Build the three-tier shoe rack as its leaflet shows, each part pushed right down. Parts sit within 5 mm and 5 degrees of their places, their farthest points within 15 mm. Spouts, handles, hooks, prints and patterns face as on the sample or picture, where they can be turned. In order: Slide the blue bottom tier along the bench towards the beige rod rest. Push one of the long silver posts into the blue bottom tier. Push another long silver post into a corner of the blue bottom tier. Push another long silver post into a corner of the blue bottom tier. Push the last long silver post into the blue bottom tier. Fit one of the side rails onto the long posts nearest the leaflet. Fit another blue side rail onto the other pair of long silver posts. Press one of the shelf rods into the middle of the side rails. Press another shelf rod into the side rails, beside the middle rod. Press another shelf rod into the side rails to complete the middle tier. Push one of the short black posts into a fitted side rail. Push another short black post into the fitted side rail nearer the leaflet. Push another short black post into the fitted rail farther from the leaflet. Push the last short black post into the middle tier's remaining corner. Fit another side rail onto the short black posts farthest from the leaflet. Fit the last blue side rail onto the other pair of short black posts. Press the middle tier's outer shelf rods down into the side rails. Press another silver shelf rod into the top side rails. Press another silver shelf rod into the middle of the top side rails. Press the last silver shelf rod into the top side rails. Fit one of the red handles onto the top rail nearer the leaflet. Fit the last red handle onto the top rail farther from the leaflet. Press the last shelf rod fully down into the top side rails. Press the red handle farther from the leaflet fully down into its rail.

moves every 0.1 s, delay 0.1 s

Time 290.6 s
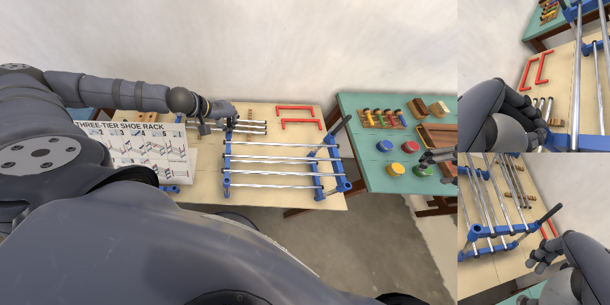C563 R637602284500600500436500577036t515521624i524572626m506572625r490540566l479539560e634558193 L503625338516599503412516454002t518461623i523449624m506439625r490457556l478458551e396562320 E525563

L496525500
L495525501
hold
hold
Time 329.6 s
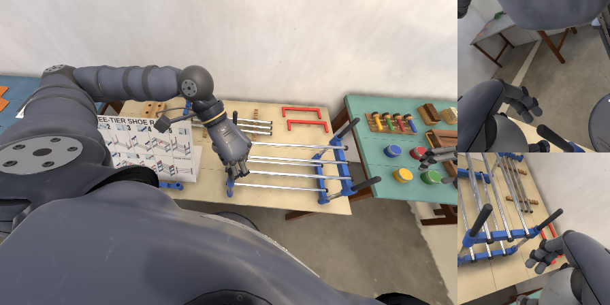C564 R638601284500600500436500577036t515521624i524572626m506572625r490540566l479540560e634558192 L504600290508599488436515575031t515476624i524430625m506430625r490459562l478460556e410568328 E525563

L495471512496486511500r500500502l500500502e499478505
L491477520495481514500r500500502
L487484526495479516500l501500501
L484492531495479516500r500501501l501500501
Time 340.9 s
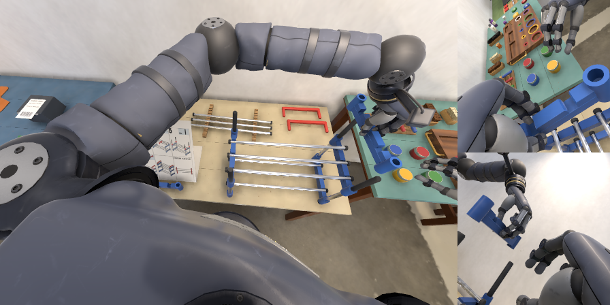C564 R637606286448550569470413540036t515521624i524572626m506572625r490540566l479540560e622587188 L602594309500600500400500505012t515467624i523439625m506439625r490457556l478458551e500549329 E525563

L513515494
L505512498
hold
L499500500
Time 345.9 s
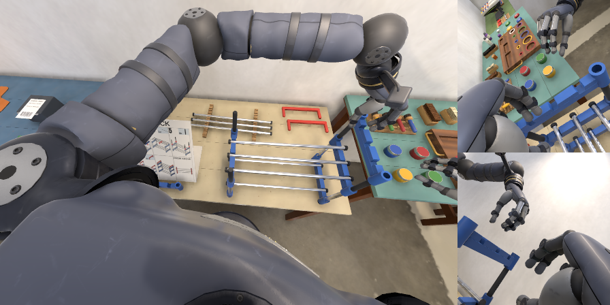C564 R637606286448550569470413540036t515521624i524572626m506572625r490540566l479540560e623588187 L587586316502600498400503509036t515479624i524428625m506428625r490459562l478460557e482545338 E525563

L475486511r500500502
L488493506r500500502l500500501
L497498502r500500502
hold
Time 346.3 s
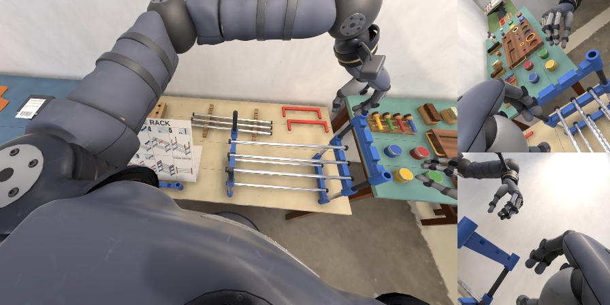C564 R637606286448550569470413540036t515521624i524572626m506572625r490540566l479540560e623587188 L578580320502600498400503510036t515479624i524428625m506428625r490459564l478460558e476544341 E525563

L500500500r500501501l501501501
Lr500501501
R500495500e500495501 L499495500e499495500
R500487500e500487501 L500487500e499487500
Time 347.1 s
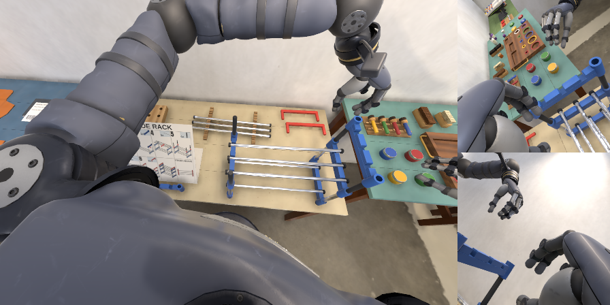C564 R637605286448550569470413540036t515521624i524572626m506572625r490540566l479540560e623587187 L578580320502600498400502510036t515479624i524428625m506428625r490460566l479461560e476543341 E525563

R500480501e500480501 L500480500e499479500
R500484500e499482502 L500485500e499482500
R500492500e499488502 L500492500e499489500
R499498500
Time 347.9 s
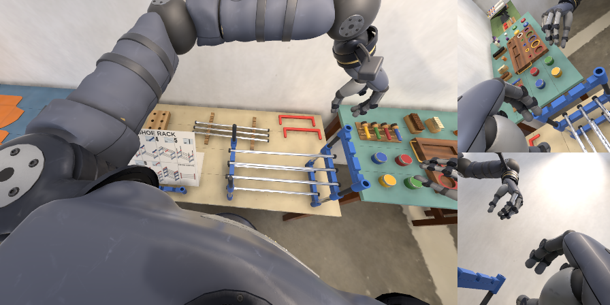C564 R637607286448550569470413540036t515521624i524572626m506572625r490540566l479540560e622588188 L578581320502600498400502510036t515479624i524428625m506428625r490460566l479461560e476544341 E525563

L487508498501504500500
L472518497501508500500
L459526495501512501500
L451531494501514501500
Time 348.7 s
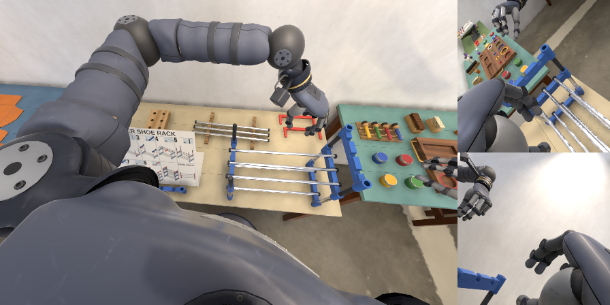C564 R637605286448550569470413540036t515521624i524572626m506572625r490540566l479540560e623587187 L548600316500600501408499539036t515479624i524428625m506428625r490460566l479461560e446556343 E525563

L448535493501516502500
L448535493501515502500
L448534493502515501500
L448534493502515501500e459507483
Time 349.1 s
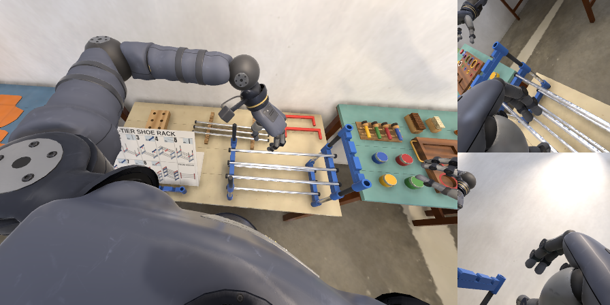C564 R637606286448550569470413540036t515521624i524572626m506572625r490540566l479540560e623587187 L525615314499600504419497559036t515479624i524428625m506428625r490460566l479461560e427563338 E525563

L448534493502515502500e462504482
L448535493502516502500e463503481
L448535493501516502500e466501481
L448534494501515502500
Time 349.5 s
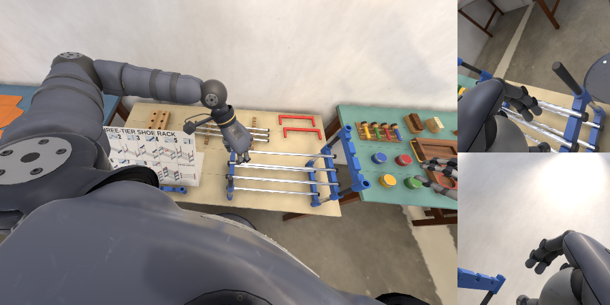C564 R637606286448550569470413540036t515521624i524572626m506572625r490540566l479540560e623588188 L505630311499600507433494574036t515479624i524428625m506428625r490460566l479461560e414566332 E525563

L448534494502515501500
L447534493502516501500
L447534493502516502500
L448534493502515502500
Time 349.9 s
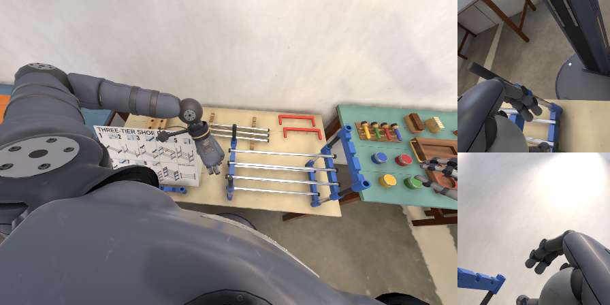C564 R637606286448550569470413540036t515521624i524572626m506572625r490540566l479540560e623588188 L482645309499600510452491587036t515479624i524428625m506428625r490460566l479461560e401565322 E525563

L449535493502515501500
L448535493502516501500
L448534494502516502500
L448534493502515502500
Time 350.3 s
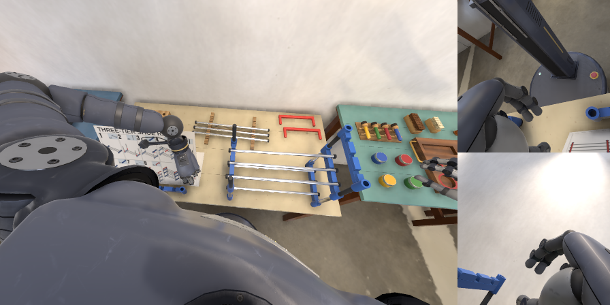C564 R637606286448550569470413540036t515521624i524572626m506572625r490540566l479540560e623588188 L459660306500599513474487596036t515479624i524428625m506428625r490460566l479461560e393564314 E525563

L448534493502515501500
L448534493502515501500
L453531494502515502500
L460528495502514501500
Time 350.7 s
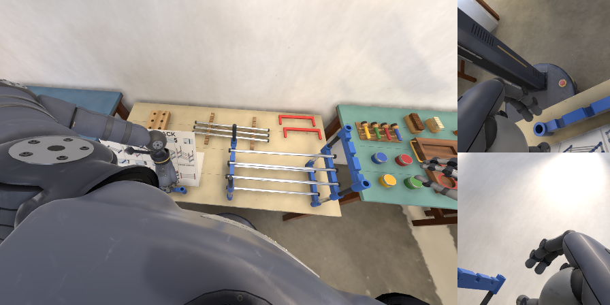C564 R637606286448550569470413540036t515521624i524572626m506572625r490540566l479540560e623588188 L433677303501599516499484599036t515479624i524428625m506428625r490460566l479461560e388565309 E525563

L473526496501509501500e504507503
L485525498e508510507
L494517500
hold
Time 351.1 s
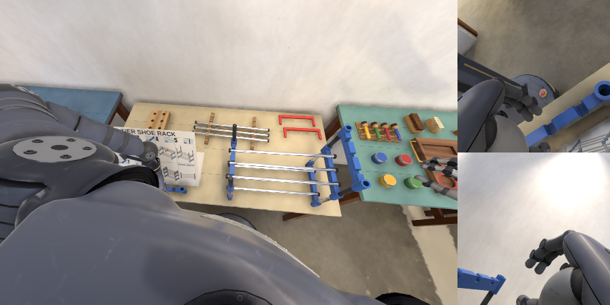C564 R637606286448550569470413540036t515521624i524572626m506572625r490540566l479540560e623588188 L423687302502598517510482598036t515479624i524428625m506428625r490460566l479461560e390567310 E525563

hold
hold
hold
hold
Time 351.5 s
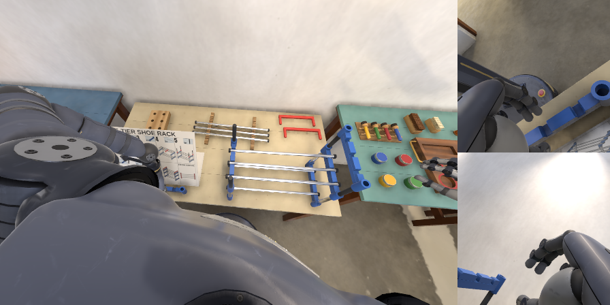C564 R637606286448550569470413540036t515521624i524572626m506572625r490540566l479540560e623588188 L423689302502598517510483598036t515479624i524428625m506428625r490460566l479461560e391568311 E525563

L501500501
L501500501
hold
hold
L500503500496500500500
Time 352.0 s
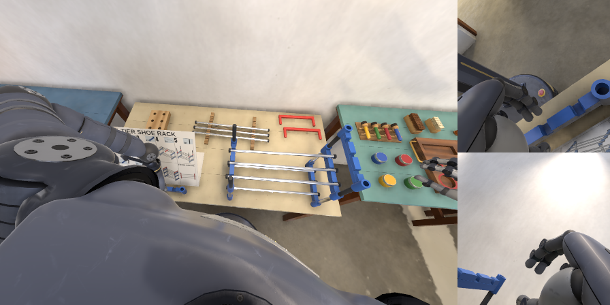C564 R637606286448550569470413540036t515521624i524572626m506572625r490540566l479540560e623588188 L423689302502598517510483598036t515479624i524428625m506428625r490460566l479461560e391569311 E525563

L499505500492500501500
L499508501489500501500
L500512501488500501500
L500516500492500501500
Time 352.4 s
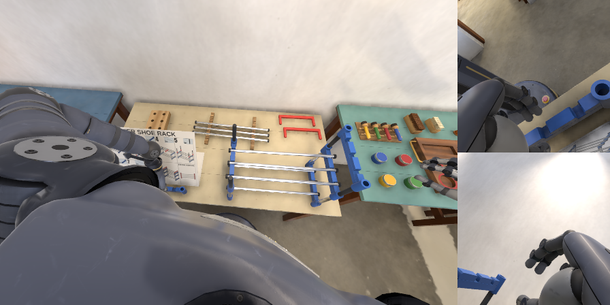C564 R637606286448550569470413540036t515521624i524572626m506572625r490540566l479539560e623588188 L423691302501600507510493599036t515479624i524428625m506428625r490460566l479461560e394572313 E525563

L500518499497500500500
L500516499
L500513500
L500508500
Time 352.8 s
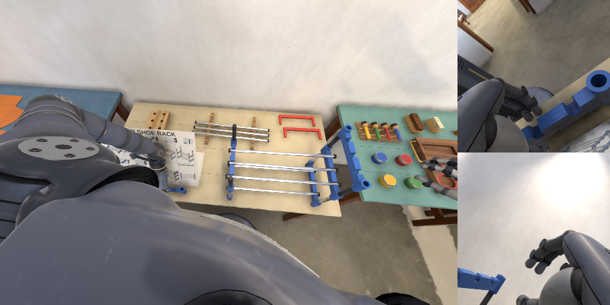C564 R637606286448550569470413540036t515521624i524572626m506572625r490540566l479540560e623588188 L423699301501600500510500600036t515479624i524428625m506428625r490460566l479461560e399580315 E525563

hold
Lt500500501
hold
Lt500497500i500504500m500504500
Lt500494500i500505500m500505500
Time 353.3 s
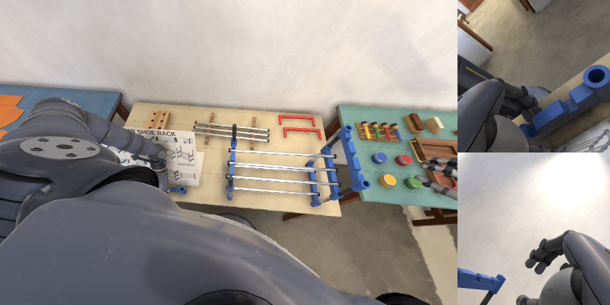C564 R637606286448550569470413540036t515521624i524572626m506572625r490540566l479539560e623588188 L423700301500600500510500600036t515478625i524428625m506428625r490460566l479461560e400580314 E525563

Li500505500m500505500
Lt500495500i500505500m500505500
Lt500495500i500505500m500505500
Lt500495500i500505500m500505500
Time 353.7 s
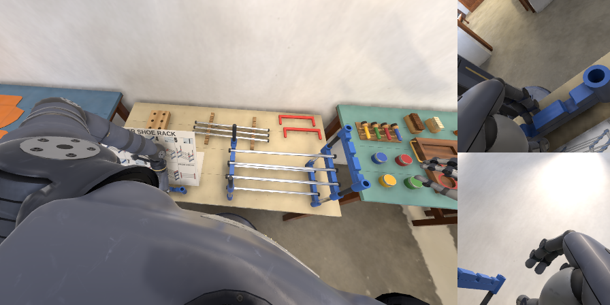C564 R637606286448550569470413540036t515521624i524572626m506572625r490540566l479540560e623588188 L423700301500600500510500600024t515473625i524434625m506434625r490460566l479461560e400580314 E525563

Lt500496500i500505500m500505500
Lt500495500i500505500m500505500
Lt501494498i499502499m500503498
Lt502483494i498506497m499506496r500500498l500500498
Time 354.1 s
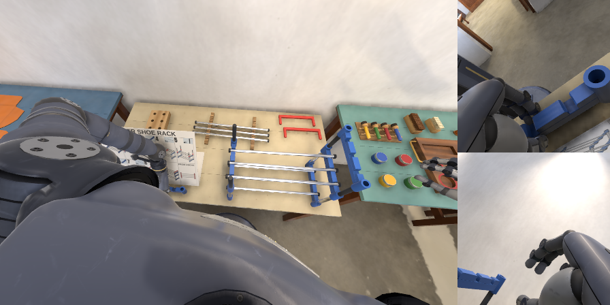C564 R637606286448550569470413540036t515521624i524572626m506572625r490540566l479540560e623588188 L423700301500600500510500600015t515469625i524439626m506439626r490460566l479461560e400580315 E525563

Lt503473489i498511495m499511494r500500497
L500500500t503473489i498513495m499513494r500500497l501500497
Li498514495r500500497
Lr500500497l501499497
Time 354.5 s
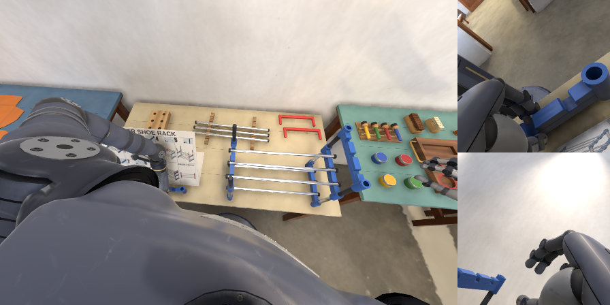C564 R637606286448550569470413540036t515521624i524572626m506572625r490540566l479540560e623588188 L423700301500600500510500600013t515466624i524439625m506439625r490460563l479461558e400580314 E525563

Lr500500497
Lr500500497l500500498
Lt502474489r500499497l500500498
L500497500
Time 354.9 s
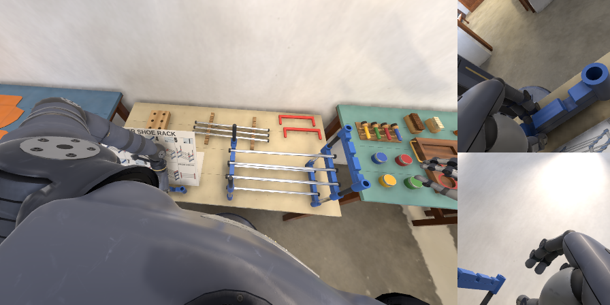C564 R637606286448550569470413540036t515521624i524572626m506572625r490540566l479540560e623588188 L423700301500600500510500600012t515466624i524439625m506439625r490460559l479461554e400580314 E525563

L500486500r500499498l500499498
L500474500500499500500
L503466501500496500500
L508462502500492500500r499499499l500499499
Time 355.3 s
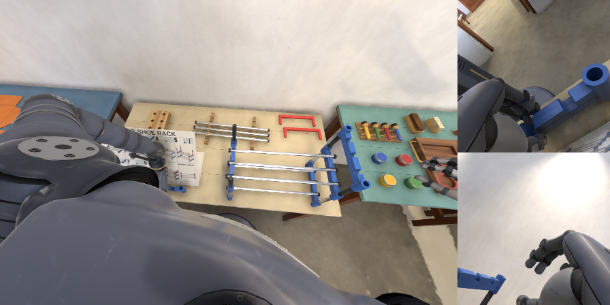C564 R637606286448550569470413540036t515521624i524572626m506572625r490540566l479540560e623588187 L423694301500600500509500600012t515466624i524439625m506439625r491459557l479460552e397576314 E525563

L513454502500486500500
L516446502500482500500
L517443503500481500500r500498499
L518443503499481500500
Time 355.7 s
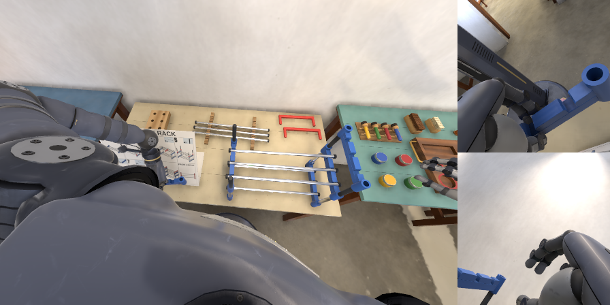C564 R637606286448550569470413540036t515521624i524572626m506572625r490540566l479539560e623588187 L428674302500600501491499600012t515466624i524439625m506439625r490458556l478459551e387563308 E525563

L518443503499481500500
L518443503500481500500
L518442503500480500500
L518443503499480500500e486480470
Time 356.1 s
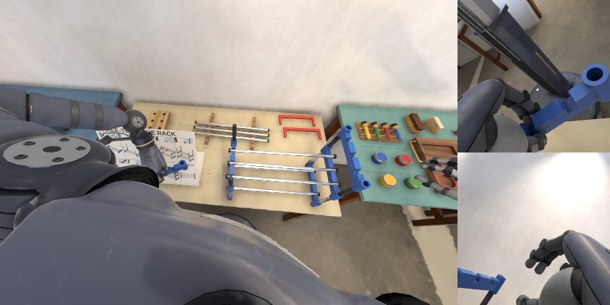C564 R637606286448550569470413540036t515521624i524572626m506572625r490540566l479540560e623588188 L435649303500600501463499593012t515466624i524439625m506439625r490457556l478459551e380549298 E525563

L521444504499479499500
L526447505500478499500
L534453506500477500500
L543461508499476500500
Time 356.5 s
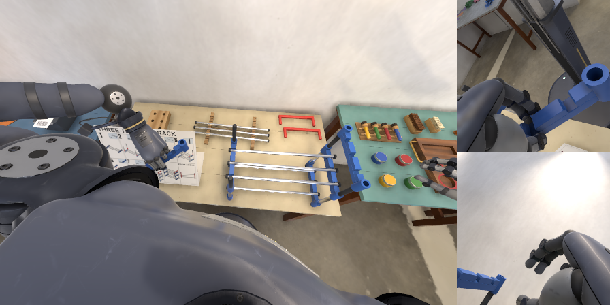C564 R637606286448550569470413540036t515521624i524572626m506572625r490540566l479540560e623588188 L447622305500600501433499574012t515466624i524439625m506439625r490457556l478459551e375541285 E525563

L551472510499477500500
L555481511500479499500
L558491511500480499500
L559497510500480500500
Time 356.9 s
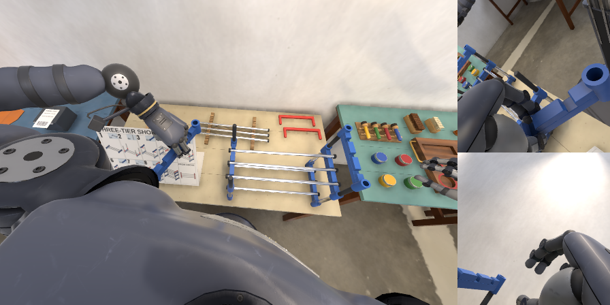C564 R637606286448550569470413540036t515521624i524572626m506572625r490540566l479540560e623588188 L466612309500600500414500551012t515466624i524439625m506439625r490457556l478459551e377545293 E525563

L560500510500480500500
L560500510500480499500
L554501509500481499500e539517544
L545503508501483499500
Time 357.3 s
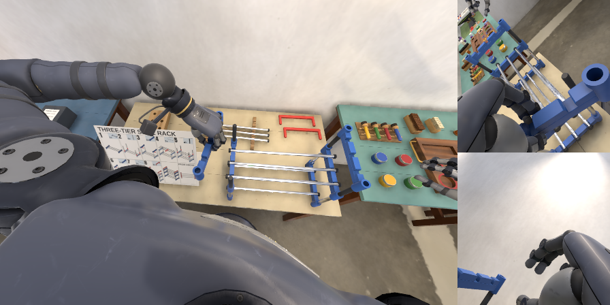C564 R637606286448550569470414540036t515521624i524572626m506572625r490540566l479540560e623588187 L494611313500600499402500521012t515466624i524439625m506439625r490457556l478459551e395556318 E525563

L530510506501490499500
L516517503
L506514501
hold
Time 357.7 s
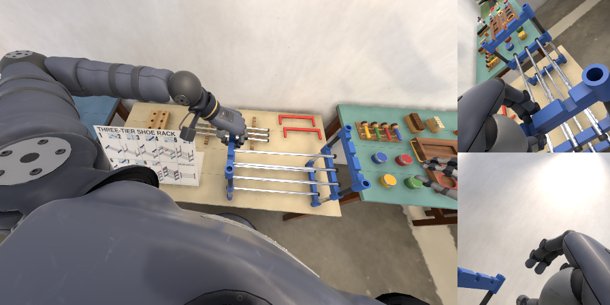C564 R637606286448550569470413540036t515521624i524572626m506572625r490540566l479540560e622587188 L506615315500600499400500509012t515466624i524439625m506439625r490457556l478459551e403561325 E525563

hold
hold
L500504500500500499500
L500507499501501498500
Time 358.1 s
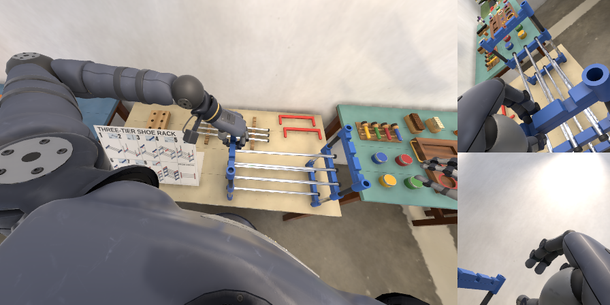C564 R637606286448550569470413540036t515521624i524572626m506572625r490540566l479540560e623587188 L506616315501600500400501509012t515466624i524439625m506439625r490457556l478459551e403561325 E525563

hold
L500501500
hold
hold
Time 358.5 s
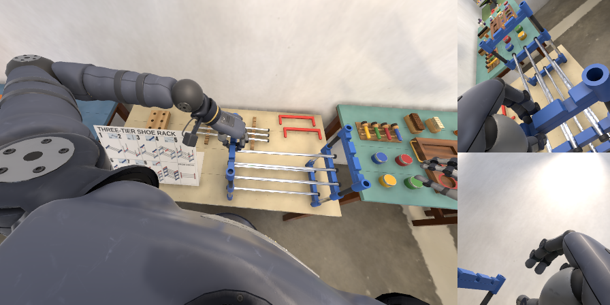C564 R637606286448550569470413540036t515521624i524572626m506572625r490540566l479540560e623587188 L506618315502600501400502510012t515466624i524439625m506439625r490457556l478459551e402561324 E525563

L500499501497500500500
L500499501495500500500
L501500502
L501501501498500500500
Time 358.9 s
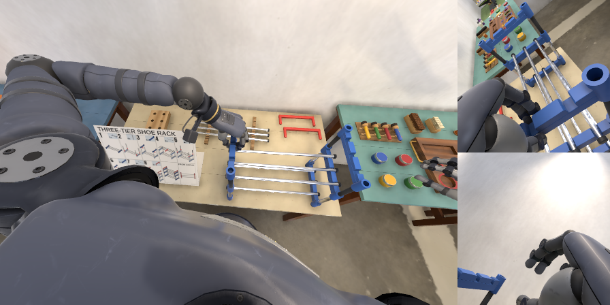C564 R637606286448550569470413540036t515521624i524572626m506572625r490540566l479540560e623588188 L506618315502600496400503510012t515466624i524439625m506439625r490457556l478459551e402561324 E525563

L500503500
L499505500
hold
L500501500
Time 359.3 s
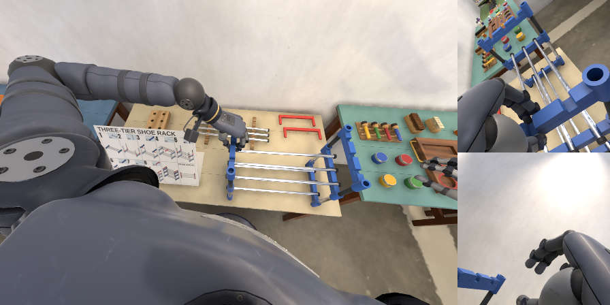C564 R637606286448550569470413540036t515521624i524572626m506572625r490540566l479539560e622588188 L506619315502600495400503510012t515466624i524439625m506439625r490457556l478459551e402562325 E525563

L500500499
Lt502475490i497514495
hold
hold
hold
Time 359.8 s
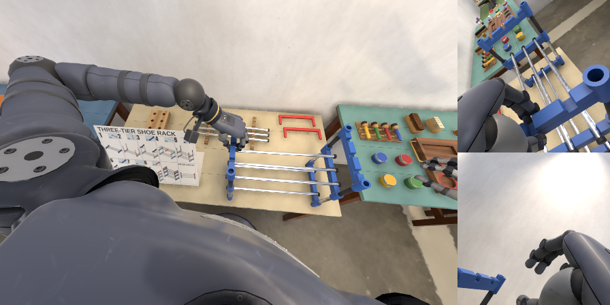C564 R637606286448550569470413540036t515521624i524572626m506572625r490540566l479540560e623588188 L506619315502600495400503510012t514466624i523439625m506439625r490457556l478459551e402562325 E525563

hold
hold
L499500498
L499499496
hold
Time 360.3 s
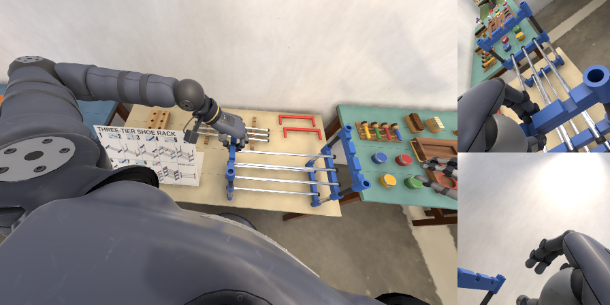C564 R637606286448550569470413540036t515521624i524572626m506572625r490540566l479540560e623587187 L506619314502600495400503510012t514466624i523439625m506439625r490457556l478459551e402562324 E525563

hold
hold
L500500499
L500501499
L500503499502500501500
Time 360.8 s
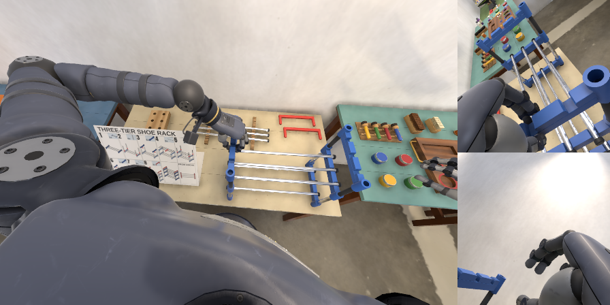C564 R637606286448550569470413540036t515521624i524572626m506572625r490540566l479540560e623587188 L506619314502600495400503510012t514466624i523439625m506439625r490457556l478459551e402562324 E525563

L500503499503500500500
L500502499
hold
hold
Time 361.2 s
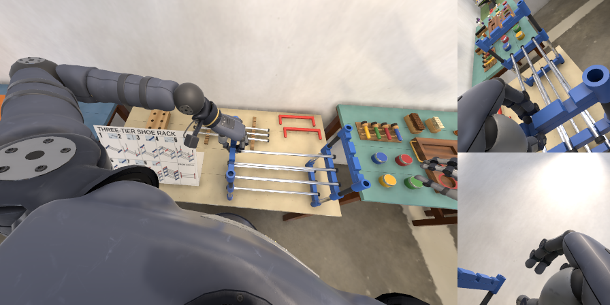C564 R637606286448550569470413540036t515521624i524572626m506572625r490540566l479540560e623587188 L506620314502600498400502510012t514466624i523439625m506439625r490457556l478459551e402563324 E525563

hold
L499503501
L499506503
L499508503
L499510502
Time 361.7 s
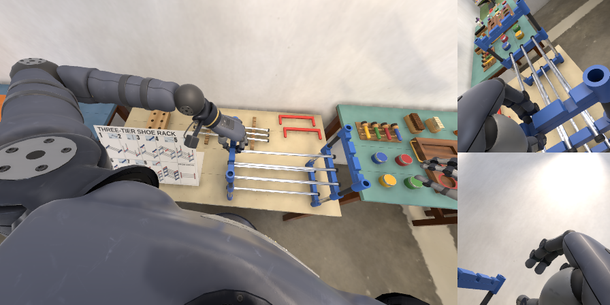C564 R637606286448550569470413540036t515521624i524572626m506572625r490540566l479540560e623588188 L506622314502600498401502510012t514466624i523439625m506439625r490457556l478459551e402563324 E525563

L499511501
L498511501
L498508501
L498508501
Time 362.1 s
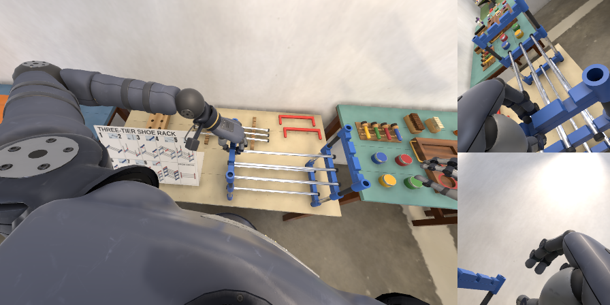C564 R637606286448550569470413540036t515521624i524572626m506572625r490540566l479540560e623588188 L506625315503600498401503510012t514466624i523439625m506439625r490457556l478459551e402564324 E525563

hold
Lt504474489i499513495
Rt500504500i500495499m500497500 Lt503480493i499510497m500510496
Rt500505500i500494499m500496500 L499505501t501493498i499503499m500503499
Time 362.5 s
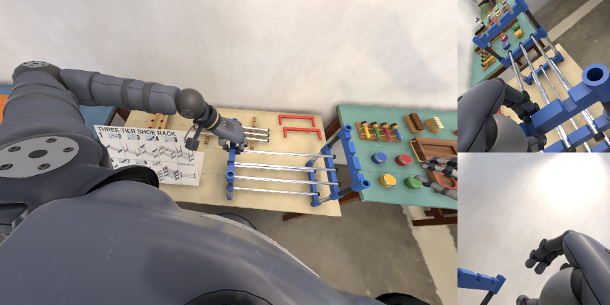C564 R637606286448550569470413540036t515521624i524572626m506572625r490540566l479540560e623588188 L506625315503600498401503510012t514466624i523439625m506439625r490457556l478459551e402564324 E525563

Rt500505500i500495500 L499503500t500501500i499499500m500499500
Rt500504500i500496500m500496500 L500502500t500502500i500498500m500498500
R499500502499499500500t500504500i500496500m500496500 L500499500t500503500i500497500m500497500
R494499506492496501500t500504500i500495500m500496500e502499506 L499486500t500504500i500496500m500496500
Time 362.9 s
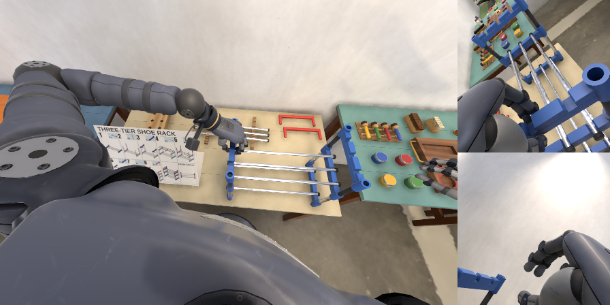C564 R637606286448550569470414540024t515527624i524565625m506567625r490540566l479540560e622587188 L506625315502600498400502510017t515469624i523437625m506437625r490457556l478459551e402564324 E525563

R488498511484492502500t500504500m500496500e504499512 L499473501t500510500i500491500m500491500r500502504l500500503
R483497516478491502500t500504500i500496500m500496500e506499518 L497468506500501500500i501493500r500501503l500501503
R481497519476491501500t500504500i500495500m500496500e507498522 L493468513500504500500r500502506l501502506
R479497520475491499500t499504500m500496500e509492523 L487467525501507500500r500501504
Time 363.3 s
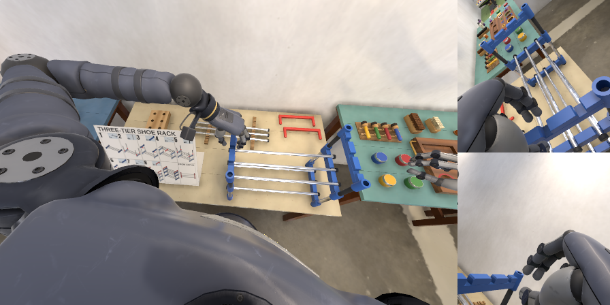C564 R631606291440564548467425557014t516532624i524560625m506562625r490540566l479540560e624587193 L505614316502600498401502511034t514478624i523429625m506428625r490458559l478459554e401561324 E525563

R478498520474493498500t499504500i500495500m500496500 L482465535501510501500r500500504l500500503
R477498520474495496500t500504500i500495500m500496500 L479462539500512501500r500500502l500500502
R477498521474496495500t500504500i500495500m500496500 L479460540500513501500r500500502l500500502
R475498522475497493500t500504500i500496500m500496500 L479460540500513501500
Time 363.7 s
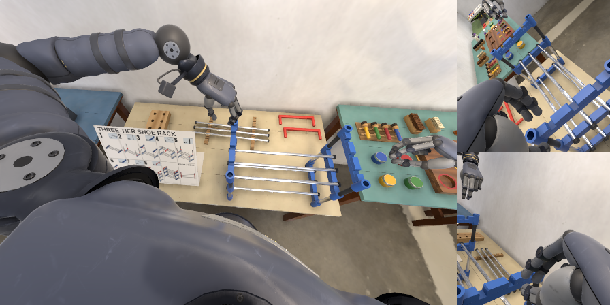C564 R620606300440579509456458579002t515537624i524553626m506556625r490540566l479540560e630582207 L496596334501600499404501528036t514479624i524428625m506428625r490459564l478461559e398553322 E525563

R473499523475499491500t500504500m500496500 L479461540501512501500r500500502
R470499524477502488500t500505500m500496500 L479463539501512500500r500501501
R468498524479504485500t500503499i499497499m500499499 L481465537501511501500r500501501
R467498524481507483500t501512495i498493497m500495497r500500498l500500498 L484472530500509501500e513490512
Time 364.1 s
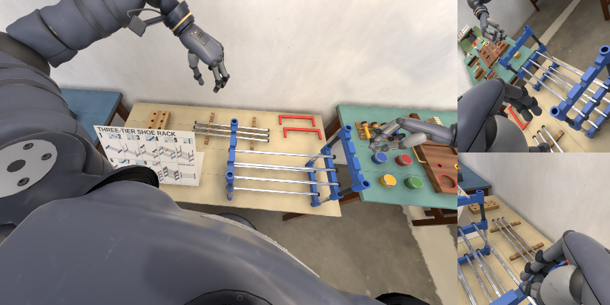C564 R609606308451586483453491588000t515541625i524551626m506552625r490540566l479540560e631580218 L488582349501600500410501543036t514479624i524428625m506428625r490459566l478461559e400551324 E525563

R466498525484510481500t502521490i496489495m499491495r500500497 L489480521500507501500
R464499526489512480500t502514495i498493498m500494498r500500497l501500497 L494489511
R463498526495514479500t501503499i499498499m500499500r500500497l501501497
R463499525501516479500t501501500i500498499m501500500r500500497
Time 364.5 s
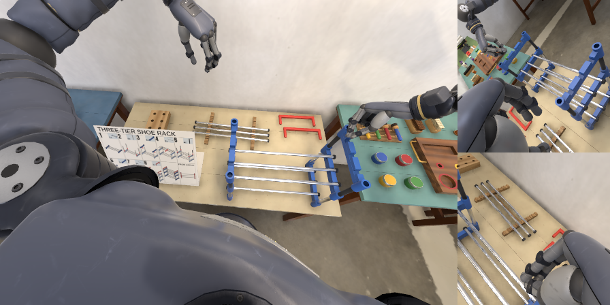C564 R595606318473591469469522592000t515544623i524550626m506551624r490540563l479540557e630576233 L484574357500600500414500551036t514479624i524428625m506428625r490460566l478461559e404547327 E525563

R464499523506517480500t500501499i500499499r500500497l500500498
R470502517512517484500r500501498l500500498e494499515
R477506512516515487500l500500499
R482516508516511491500i500502500
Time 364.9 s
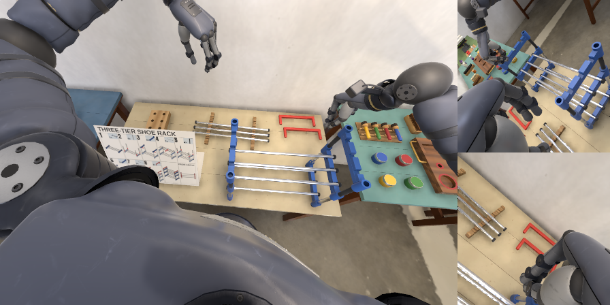C564 R581607329496599488501512599000t514541624i523547625m506551624r490541560l479540554e626575244 L484574356500600500414500550036t514479624i524428625m506428625r490460566l478461559e405547327 E525563

R486528504513508495500r499501501
R497542494507504498500
R507550486t501503499i501502500l500500501
R513548483
